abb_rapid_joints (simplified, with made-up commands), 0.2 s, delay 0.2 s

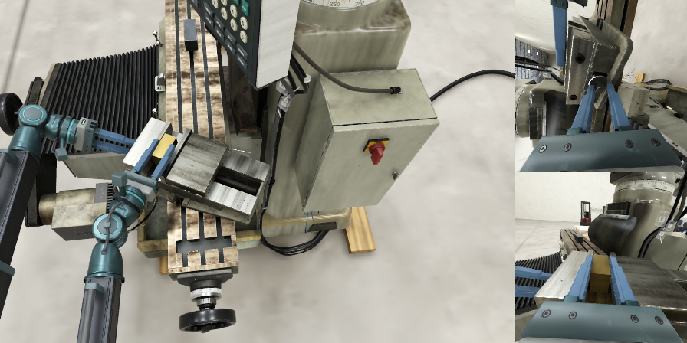R joints -42 182 213 -85 -24 -95, 870 436 103, 95 30 -4, 31 -95 0, 32. L joints 40 232 235 70 -96 16, 844 537 32, 52 -79 -34, -44 10 -89, 23. Torso joints 726. Camera 584 -29 898, 41 27 -87, 61 -79 5
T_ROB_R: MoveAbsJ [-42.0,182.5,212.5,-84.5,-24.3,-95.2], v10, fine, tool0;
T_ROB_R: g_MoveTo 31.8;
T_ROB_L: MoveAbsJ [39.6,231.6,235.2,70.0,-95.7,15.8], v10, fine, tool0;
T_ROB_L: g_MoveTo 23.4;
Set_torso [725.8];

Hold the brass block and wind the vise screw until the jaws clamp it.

T_ROB_R: MoveAbsJ [-42.0,182.4,212.5,-84.8,-24.4,-94.8], v10, fine, tool0;
T_ROB_R: g_MoveTo 0.0;
T_ROB_L: MoveAbsJ [39.7,232.2,235.7,69.8,-96.2,41.8], v20, fine, tool0;
